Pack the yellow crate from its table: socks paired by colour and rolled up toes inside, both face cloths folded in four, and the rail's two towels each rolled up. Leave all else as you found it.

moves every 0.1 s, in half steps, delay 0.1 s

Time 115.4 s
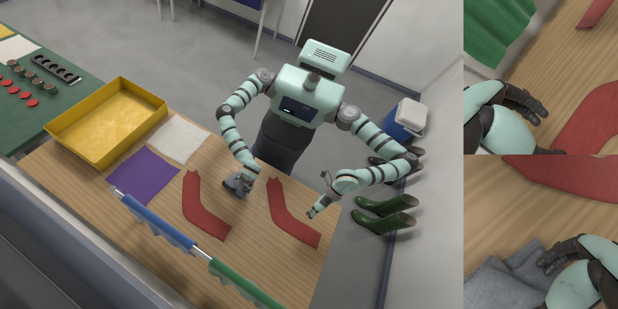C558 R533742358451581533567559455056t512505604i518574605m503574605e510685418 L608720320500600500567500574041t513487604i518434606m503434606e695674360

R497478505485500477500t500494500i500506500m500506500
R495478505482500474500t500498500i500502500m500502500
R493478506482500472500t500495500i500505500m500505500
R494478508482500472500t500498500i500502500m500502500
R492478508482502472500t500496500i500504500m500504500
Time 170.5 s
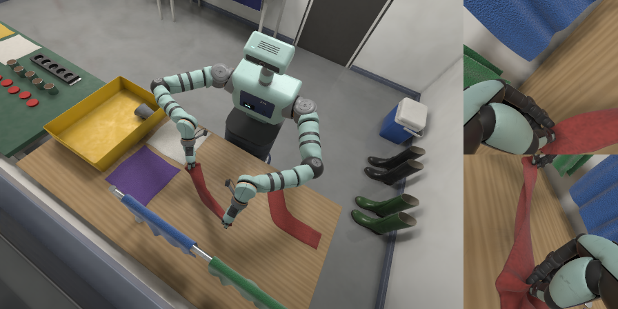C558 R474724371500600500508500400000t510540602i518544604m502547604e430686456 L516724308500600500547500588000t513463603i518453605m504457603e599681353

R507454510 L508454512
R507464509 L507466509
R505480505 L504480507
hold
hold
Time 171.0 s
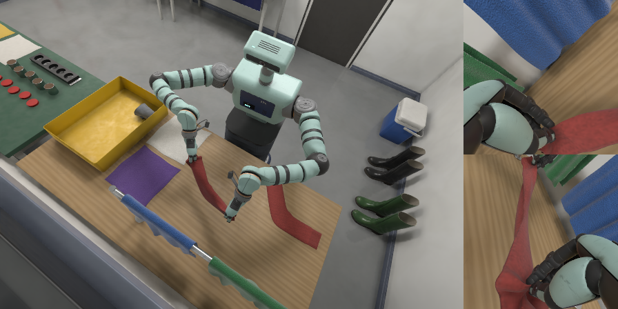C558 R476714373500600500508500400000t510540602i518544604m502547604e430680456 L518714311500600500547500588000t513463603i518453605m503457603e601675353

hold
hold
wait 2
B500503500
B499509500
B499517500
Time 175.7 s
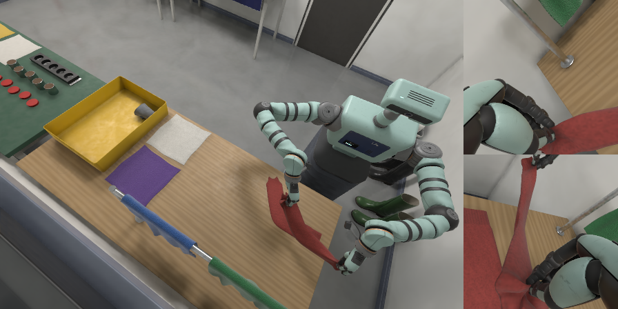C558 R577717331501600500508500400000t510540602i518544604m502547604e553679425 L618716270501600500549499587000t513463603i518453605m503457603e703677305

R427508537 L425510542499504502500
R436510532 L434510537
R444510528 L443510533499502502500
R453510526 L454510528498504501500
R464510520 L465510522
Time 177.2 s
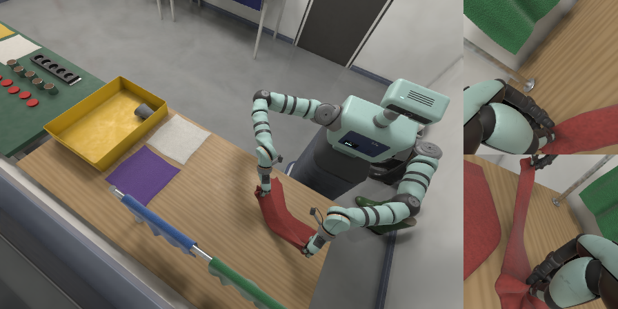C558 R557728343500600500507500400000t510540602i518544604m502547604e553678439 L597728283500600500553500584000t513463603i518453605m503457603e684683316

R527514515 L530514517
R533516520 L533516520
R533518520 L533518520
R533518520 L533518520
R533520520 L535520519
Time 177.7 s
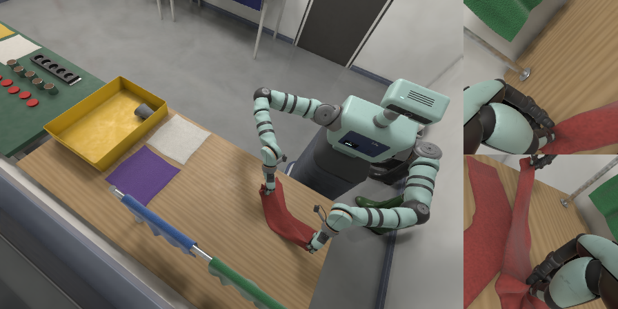C558 R565734348500600500507500400000t510540602i518544604m502547604e554677443 L606734288500600500554500584000t513463603i518453605m503457603e694685310

R535524521 L535524521
R535526521 L535526521
R533524520 L533526520
R530524517 L530524517
R527524515 L525522516
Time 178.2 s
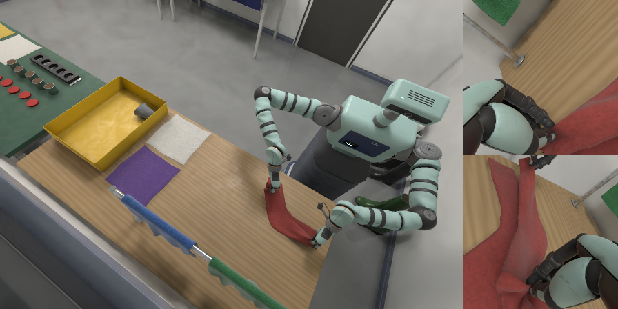C558 R573741353500600500507500400000t510540602i518544604m502547604e555678446 L613741293500600500554500584000t513463603i518453605m503457603e700688306

R522522512 L522522512
R520522513 L522522511
R520520511 L520520511
R520520511 L518520512
R515516508 L515516508
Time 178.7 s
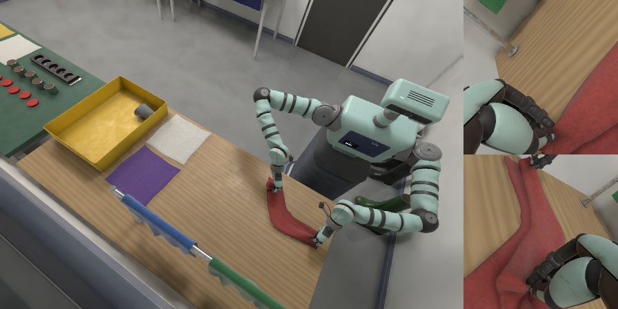C558 R579749356500600500507500400000t510540602i518544604m502547604e554681446 L619749296500600500554500584000t513463603i518453605m503457603e705692305

R512514507 L512514507
R510510506 L510512506
R505506503 L507508502e498500501
R502502501
hold
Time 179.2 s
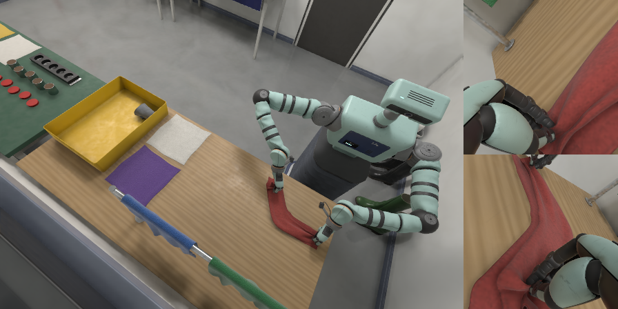C558 R580752357500600500507500400000t510540602i518544604m502547604e554683446 L621752297500600500554500584000t513463603i518453605m503457603e706693304

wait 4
L504498501
hold
hold
hold
R505502503 L503500503
R509504502 L504504505
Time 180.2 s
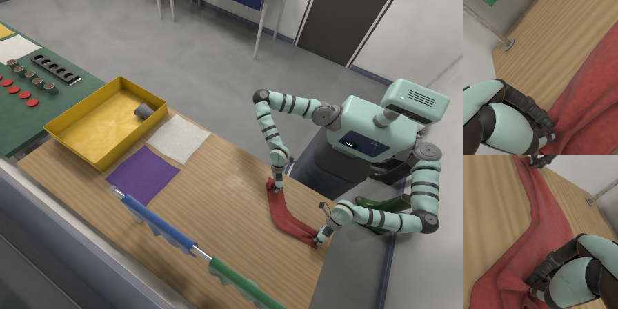C558 R581752358500600500507500400000t510540602i518544604m502547604e554684446 L621752297500600500554500584000t513463603i518453605m503457603e706693304

R509504502 L505506505
R507504502 L505504505
R507504502 L504502505
R505502505 L503500503
R504500505t505516492i499488494m502493497 Lt502482492i499515494m500503499
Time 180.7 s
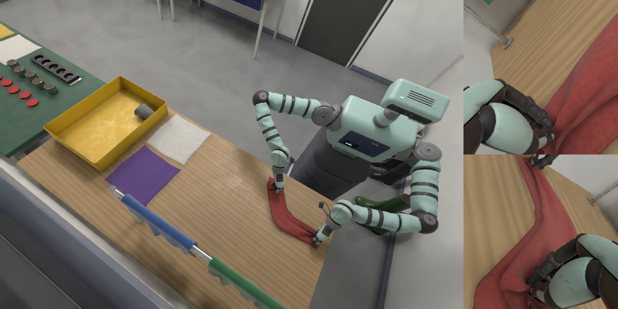C558 R582754358500600500507500400000t510540602i518544604m502547604e554685446 L621754298500600500554500584000t513463603i518453605m503457603e706694304

R504498505t503502499i500497499m501498500 Lt501497499i500505498m500498501
R504498507t502490502i500505501m501503501 Lt500508501i500497500m500493502
R504498507m500502501 Lt499508502i499498500m500494502
R502498508t503486502i499509500m500506500 Lt499513501i499493500m500490501
R502498508i499506500m500504500 L502498501t500508501i499495500m500495501
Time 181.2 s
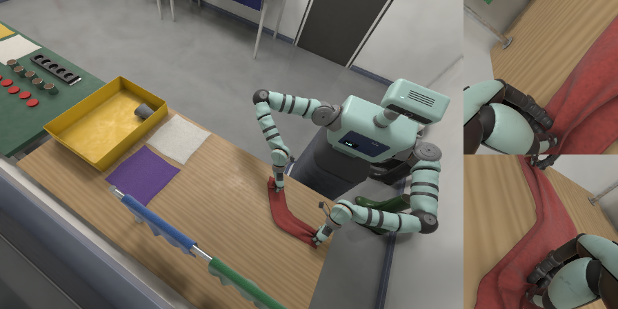C558 R582754360500600500507500400007t512530604i518549605m503550605e554684447 L621754298500600500554500584008t513471604i518450605m503450605e707694304

R502498508t502487501i499510500m500508500 Lt500511500i499491500m500492500
R500498508t501491500i499507500 Lt500507500
R500498508t501489500i500509500m500509500 Lt500510500i500491500m501491500
R502498508t500492500i500507500m500508500 Li500493500
R502498508t500492500i500508500m500509500 Lt500507500i500492500m501491500
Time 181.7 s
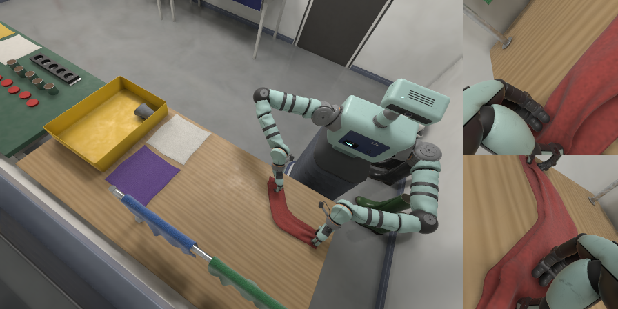C558 R582754361500600500507500400029t514518604i517560605m503558605e555683448 L621754298500600500554500584029t512482604i517440605m504441605e707694304

R502498506t499492499i500508500m500509500 Lt500503500i500492500m500492500
R501498504 Lt500501500i501493500m500493500
Rt499499500m500503500 Li501495500m500495500
R502492501t500512500i500494500m500496500 L502492501
R502488501t501524497i500486499m500491499 L502486501t500498500i500500501m499498500
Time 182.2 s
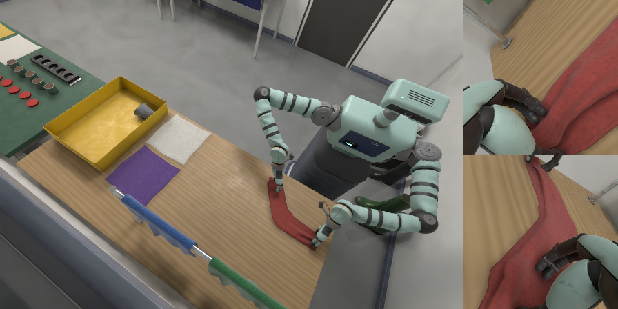C558 R582754362500600500507500400041t513513604i517567605m503567605e555681449 L621754298500600500554500584043t512486604i518430605m504431605e707694304

R502482501t502532491i500479496m500488498 L502478501t501493499i500505500m499502500
R502478501t502524492m500490498 L502472501t500502500i500504500m499504500
R502480501t499485503i501508501m500503501 L504468499t500497500m500501500
R502484501 L504468499t500505500m500502500
R502488501i501512503 L506470500t500503500
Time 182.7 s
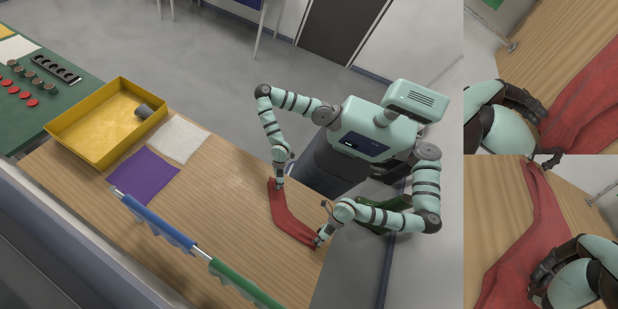C558 R582750362500600500507500400013t514531601i517555604m503558604e555679450 L622748298500600500554500584038t513483604i518434605m503432605e707691304

R502492501t499492501i500503501m500502501 L510472499500498500500
R502494501t500497501i500501501 L516472498500496500500
R502494501t500499500 L524472495
R502494501 L532470495500498500500
R503494503i500499500 L538470494
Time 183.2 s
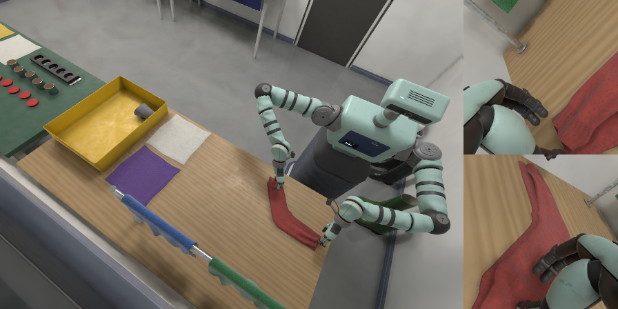C558 R581749363500600500507500400033t513517604i518563606m503562605e556677450 L626740297500600500552500586040t513487604i518434605m503434605e712685302

R503494503 L545470491500498500500
L553472489
R503496503 L559470488500498500500
Rt500501500 L563470486502496499500
R501494504 L571470486
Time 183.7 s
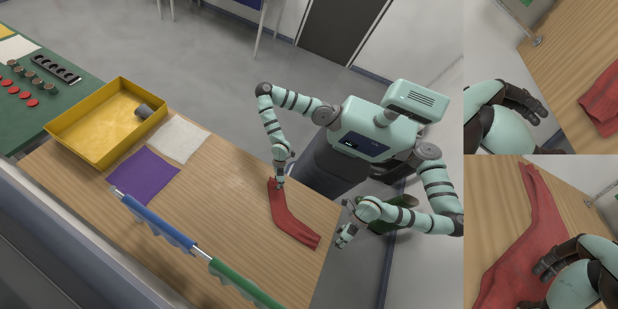C558 R582748363500600500507500400033t513517604i518562606m503562605e556676451 L639733295499600500550501586041t513487604i518434605m503434605e723681300

R502494506 L577468485499498498500
L582468483499498498500
R503496503i500499500 L586468482500496500500
R501496504m500499500 L592468480
R502496506 L594468480
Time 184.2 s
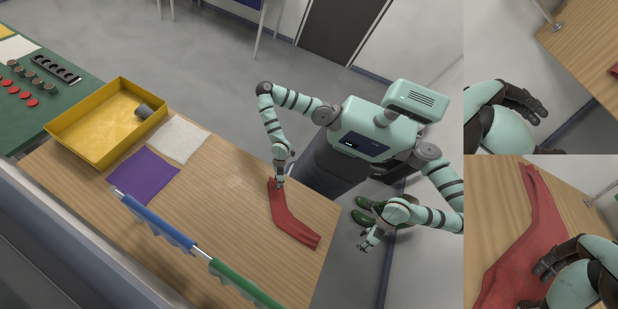C558 R582748364500600500507500400032t513517604i518561606m503562605e556675451 L660725290499600499548501588041t513487604i518434605m503434605e744675301

L578472482501498498500
L563478486
R501498504 L553482489
L553482489500498500500
R501496504 L557482488
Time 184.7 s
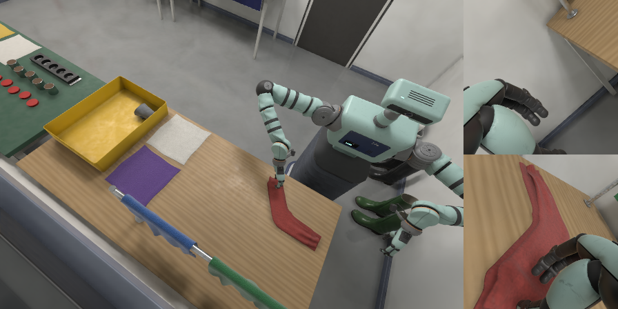C558 R582748365500600500507500400031t513517604i518561606m503561605e557674452 L681719286500600500547501588041t513487604i518434605m503434605e767669309

R501496504 L557482488
R502498506 L557482488
L553482489502498499500
L534486495
L512494499
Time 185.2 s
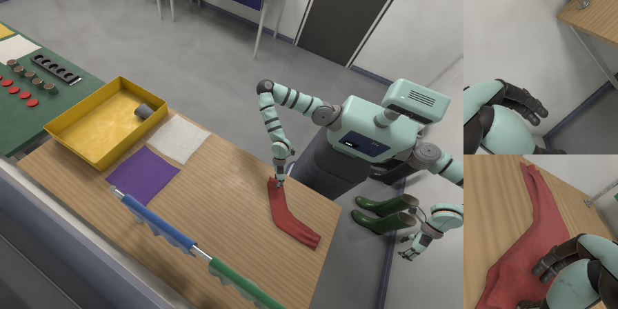C558 R582748365500600500507500400031t513517604i518561606m503561605e557674452 L694715283499600500546500589041t513487604i518434605m503434605e778666317

hold
hold
R501496502
hold
R502498506498500501500t500501500i500498500m500499500
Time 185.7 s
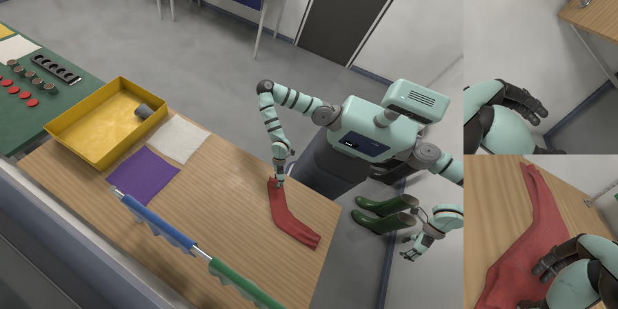C558 R582748365500600500507500400031t513517604i518561606m503561605e557674452 L694715283500600500546500589041t513487604i518434605m503434605e779666318

R503502510496502501500t500506499i500495499m500498499
R502504514492504500500t500501500i500498500m500499500
R502506516487502499500t500504499i500497499m500498499
R504510513489500499500t500499500i500502500m500500501
R504512507
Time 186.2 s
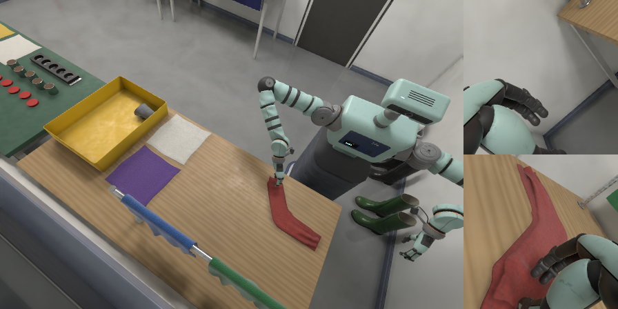C558 R582749368500600493505493400025t513521604i518557605m503559605e558671455 L694715283500600500546500589041t513487604i518434605m503434605e779666318

R503512503t500498501
R502512501t500499501
R501510502
R501506502
R501502502
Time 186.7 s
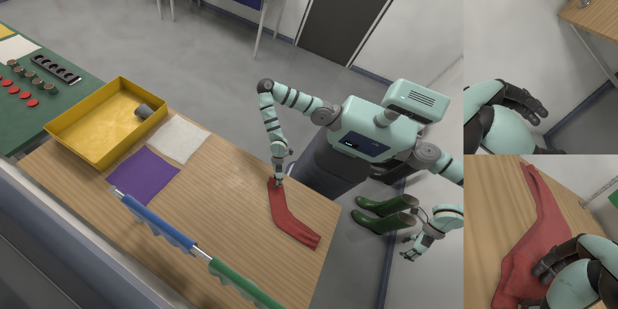C558 R582753368501600492505492400028t513519605i518559605m503560606e557675455 L694715283500600500546500589041t513487604i518434605m503434605e779666318

hold
R502498501
hold
hold
R501498504
R501500502
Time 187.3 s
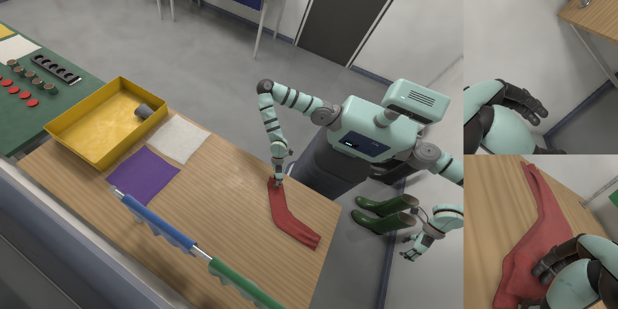C558 R582754368501600492505492400028t513519605i518559605m503560606e557675455 L694715283500600500546500589041t513487604i518434605m503434605e779666318

R502502501
R502504501
R501504502t500501499m500499499
R501504502t501506499i500498500m500497499
Rt500501500i500499500m500498500
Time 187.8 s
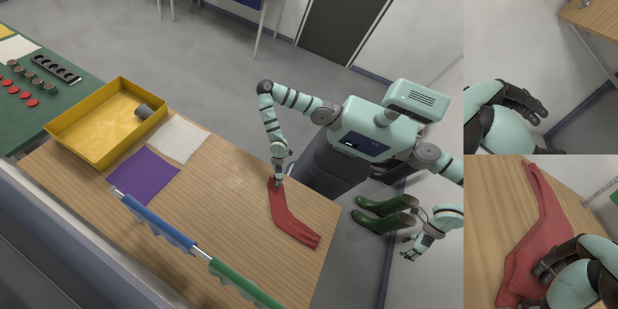C558 R582755368500600492505492400026t512520604i518559605m503559605e557676454 L694715283499600500546500589041t513487604i518434605m503434605e779666318

Rt500502500i500499500m500499500
Rt501508498i500494499m500497499
Rt501515496i500490497m500495498
Rt502521493i499486496m500492498
R501502502t502518493i499487496m500493498
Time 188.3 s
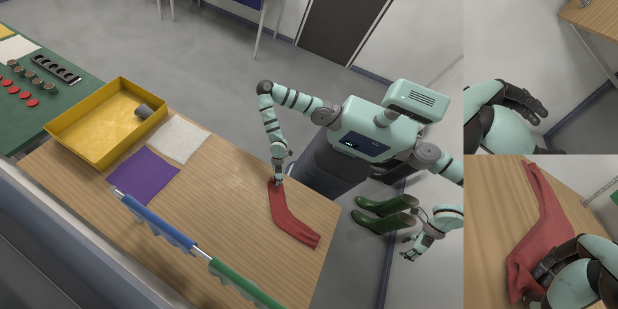C558 R582755368500600492505492400010t513531602i518552604m503555604e557676454 L694715283500600501546500589041t513487604i518434605m503434605e779666318

Rt501511496i499492498m500495499
R501502502t501507498i500494499
Rt500500501i500498500m500498501
Rt500495502i501502501m500500501
R499504502t500492503i500504502m500501502
hold
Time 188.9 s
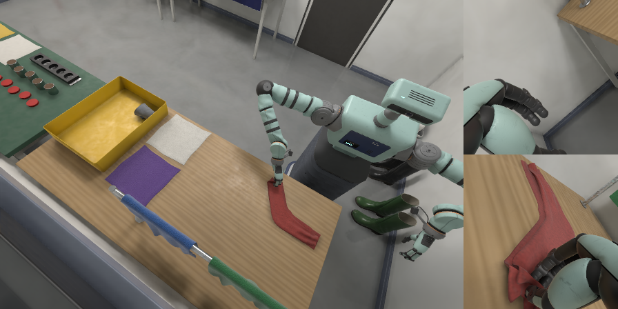C558 R582755368500600491505491400006t513532602i517549604m503551604e557677454 L694715283499600500546500589041t513487604i518434605m503434605e779666318

R501504504500502500500t500498501i500501501m500500501
hold
Rt500502500i500498500m500498500
Rt501507498i500495499m500497499
Rt501511497i500493498m500495499
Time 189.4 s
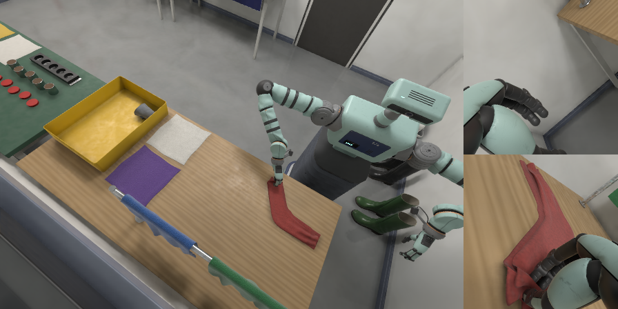C558 R582755368500600491504491400007t513531603i517549605m503551605e557677454 L694715283499600500546500589041t513487604i518434605m503434605e779666318

R499504502t501509497
Rt501513495i500491497m501495499
Rt502516493i499489496m501493498
Rt503522489i499485493m501491496
Rt503524487i499484492m500490496
R501506504
Rt503524487
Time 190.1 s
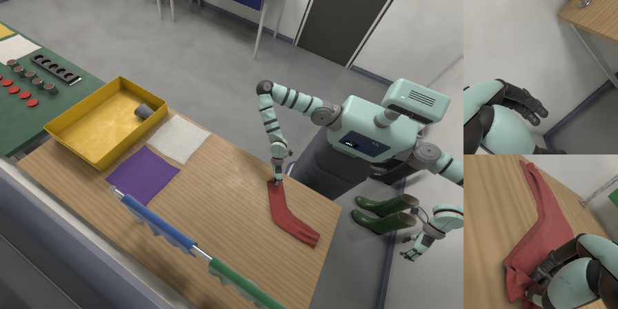C558 R582755368500600491504491401001t513534603i516547604m503548604e557677454 L694715283499600500546500589041t513487604i518434605m503434605e779666318

R499504504i501484492
Rt504525487
Rm501490496
Ri501483492
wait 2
R500498500506500500500
R500496500515500500500
R500494500521500500500
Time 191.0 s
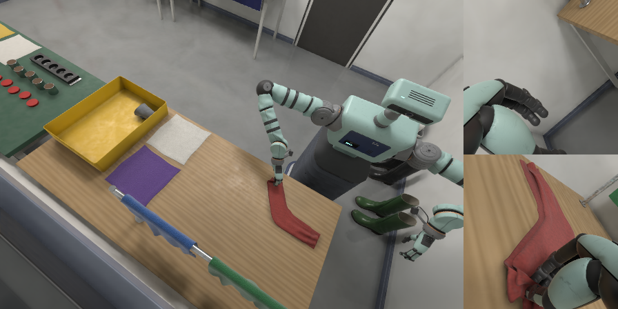C558 R582755368500600494504494400001t512534603i516547604m503548604e557677453 L694715283499600500546500589041t513487604i518434605m503434605e779666318

R500488500525500501500
R499484498527500501500
R501484498527500501500
R503486497529500500500
R502486493534500501500m501491496
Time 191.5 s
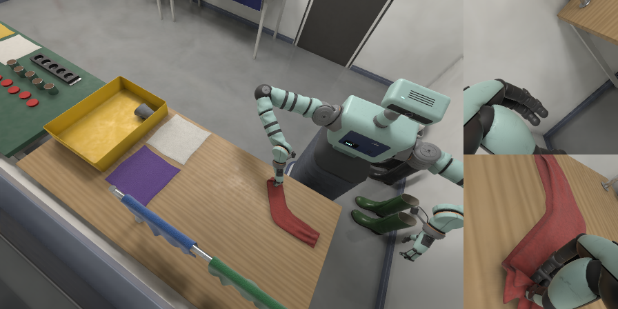C558 R582752368499598519504519402000t512534603i515547604m503547604e554680446 L694715283500600500546500589041t513487604i518434605m503434605e779666318

R502488491535500500500
R502488491535500500500
R501488489536498502500i501483492
R501488487536498502500
R501490487536500502500
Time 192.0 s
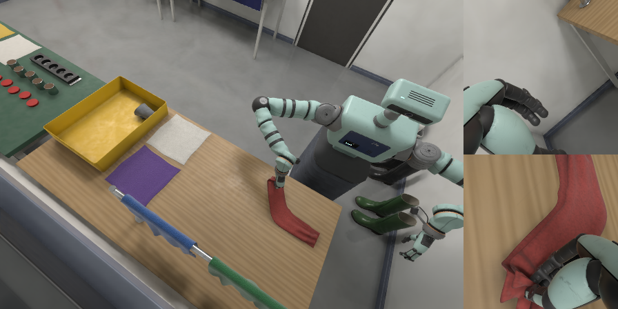C558 R582749366498588547505547412000t513534603i516546604m504547604e553685433 L694715283500600500546500589041t513487604i518434605m503434605e779666318

R503492487536500502500t503526486
R503496487536500502500m500491496
R502498485534500503500
R502498485532500503500
R502500485530500502500
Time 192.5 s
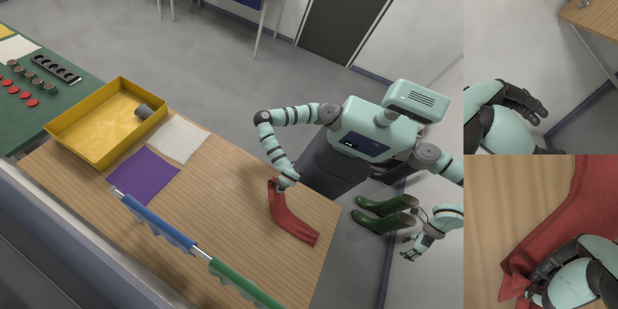C558 R582747362497565576503576435000t513533603i517546604m504546604e555687410 L694715283500600500546500589041t513487604i518434605m503434605e779666318

R501502483530500502500i499483492
R501504483530498502500
R501506483527500501500t503526486
R501506483527500501500
R501504483519500503500m500493496
